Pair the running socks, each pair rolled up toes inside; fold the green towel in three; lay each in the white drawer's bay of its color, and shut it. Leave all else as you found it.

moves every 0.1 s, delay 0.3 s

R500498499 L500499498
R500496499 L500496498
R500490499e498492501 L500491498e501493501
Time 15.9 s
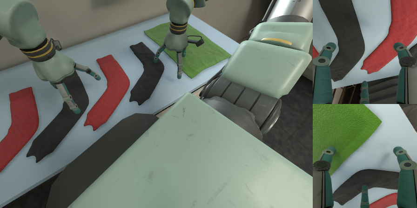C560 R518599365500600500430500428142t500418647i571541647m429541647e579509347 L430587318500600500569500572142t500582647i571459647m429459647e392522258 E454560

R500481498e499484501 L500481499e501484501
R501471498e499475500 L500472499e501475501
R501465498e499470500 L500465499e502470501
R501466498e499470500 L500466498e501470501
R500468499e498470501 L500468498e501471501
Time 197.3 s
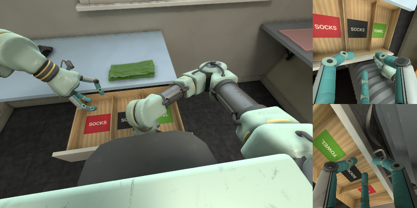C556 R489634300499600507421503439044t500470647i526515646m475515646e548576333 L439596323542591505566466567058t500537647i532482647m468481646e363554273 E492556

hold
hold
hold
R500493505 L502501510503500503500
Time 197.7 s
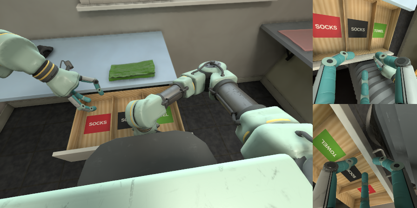C556 R489634300499600507421504439044t500470647i526515646m475515646e548576333 L439595323542591505566466567058t500537647i532482647m468481646e364554273 E492556

R499488512 L503503523506500506500
R498484521 L506507541510499510500
R498485525 L507509555512499513500t500501500i501499500m498499500
R497486527 L509511564515498515500
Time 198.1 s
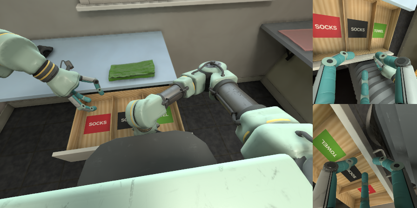C556 R489634300499600507421504439044t500470647i526515646m475515646e548576333 L439596323542591505566466567058t500537647i532482647m468481646e364554273 E492556

R497487527 L509511567516499516500t500503500i503498500m497498500
R496487527e507496501 L509511568517498517500m498499500
R496488527e507496501 L508512568517499517500t500504500i503498500m497498500
R497488527e508497501 L508512569517498517500i503499500
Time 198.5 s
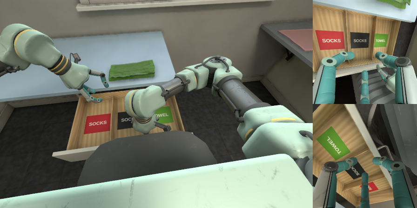C556 R488630307499600507421504439044t500470647i526515646m475515646e551572334 L440599338531594515569466564059t500538647i532481647m467481646e370554283 E492556

R497488528e506495501 L507513569517499517500t500503500i503499500m497499500
R497488528 L504514569517498517500i502499500
R498488528t500499500m499500500 L500514567516499517500
R498488527501496499500 L497513558514499515500
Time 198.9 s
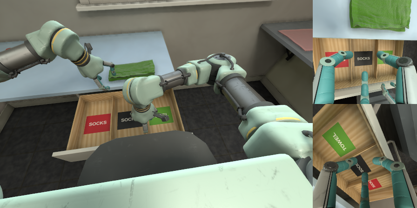C556 R486627316499600507421503439044t500470647i526515646m475515646e553570335 L442603359515594532574468559066t500541647i535479647m464479646e380553295 E492556

R499488527502491498500t500498500i502501500m498501500 L497510546512499512500
R499488527503485496500 L497506529
R500489527504480494500t500498500i502501500m498501500 L498503514505499504500
R500489528505477493500
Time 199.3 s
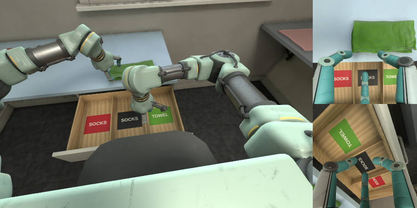C556 R485624324499600507421504438044t500470647i526515646m474515646e554567335 L442607380499589546578472555070t500543647i537479647m463479646e391554305 E492556

R501489528505475492500t500498500i502501500m498501500e492500500 L500499500
R502489527505475492500t500498500e494501500
R502489527505475493500t500497500i503502500m497502500
R503489527505475493500i502501500m498501500
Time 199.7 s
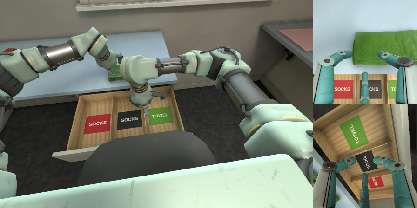C556 R485621333503599510434510426048t500468647i528516647m472516646e553565336 L441609388492585552580474554070t500543647i537479647m463479646e395555307 E492556

R503489528506475493500t500498500i502501500m498501500
R503489528506475492500
R502489527506475492500t500498500i502501500m498501500
R502490527505474492500m498501500
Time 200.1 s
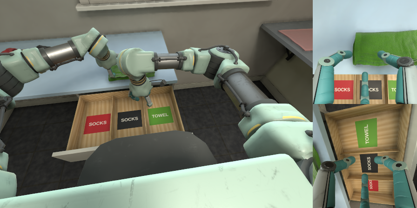C556 R485617342507598516457518412054t500465647i530517647m470517646e551564336 L441609388492585553580474554070t500543647i537479647m463479646e395555307 E492556

R502490527505474493500t500497500i503502500m497502500
R503490527505474493500i502501500m498501500e498514497
R503489527505475493500t500497500i502501500m498501500
R503489527505475492500
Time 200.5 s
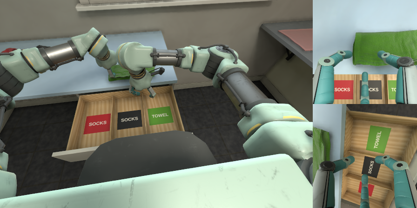C556 R486614351510597524483526405058t500463647i532518647m468518647e550564336 L441609388492585553580474554070t500543647i537479647m463479646e395555307 E492556

R503490527505475492500t500498500i502501500m498501500
R503489528506475492500i502501500m498501500
R503489527506475493500t500498500i503502500m497502500
R503489527505475493500
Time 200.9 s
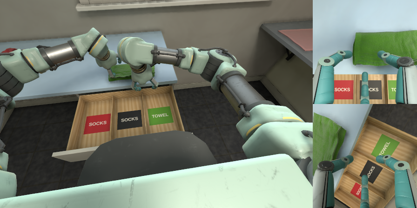C556 R487612359510595531511530405063t500460647i534520647m466520647e550567335 L441609388492585553580474554070t500543647i537479647m463479646e395555307 E492556

R503490527505474493500
R503491528505474492500e497520494
R502493528506474492500
R501495528506475492500
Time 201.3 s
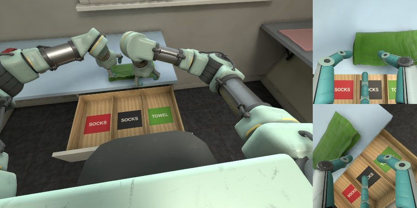C556 R487609368508592539537533413068t500458647i536521647m463521647e550571334 L441609388492585553580474554070t500543647i537479647m463479646e395555307 E492556

R501497528506475492500
R500500528505475492500
R499501528505474493500
R498504528505474493500
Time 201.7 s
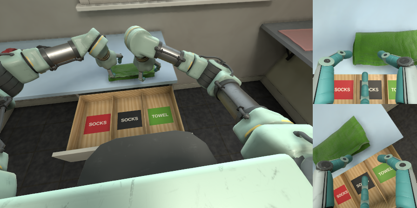C556 R487607377504589545562533428069t500458647i537521647m463521646e549576333 L441609388492585553580474554070t500543647i537479647m463479646e395555307 E492556

R498505527505475493500
R499504524505478494500
R499503519504482495500
R499501512503488497500
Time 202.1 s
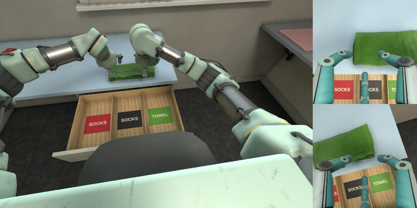C556 R487607386498587549580530449069t500458647i537521647m463521646e549578332 L441609388492585553580474554070t500543647i537479647m463479646e395555307 E492556

hold
hold
hold
hold
